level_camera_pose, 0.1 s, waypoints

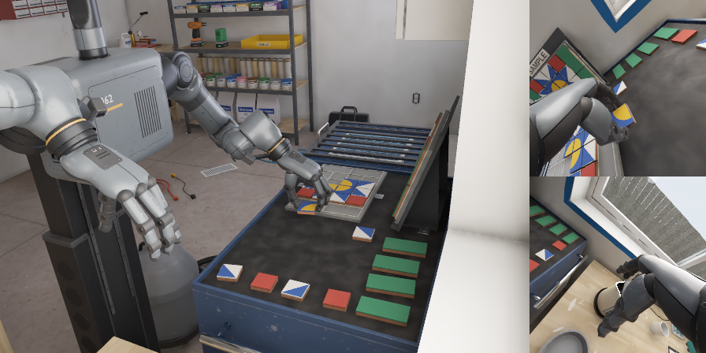R -203 325 546, 0 100 0, 90 1 -45, 96, tips 17 -13 122, 29 106 123, 6 107 125, -18 107 121. L 68 535 978, 10 100 -1, -92 9 39, 40, tips 17 -18 123, 26 -74 125, 6 -75 124, -13 -41 58. Base. Camera 597, -3 42 91, 100 7 0
R449581386500600500590501455096t500500500i500500500m500500500r500500500 L517634495510600499408509539040t500500500i500500500m500500500r500500500 B500500500

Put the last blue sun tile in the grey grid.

R449582386500600500589500455096 L522634506510599499409510539026t501492499i500504499m500504499r500499498
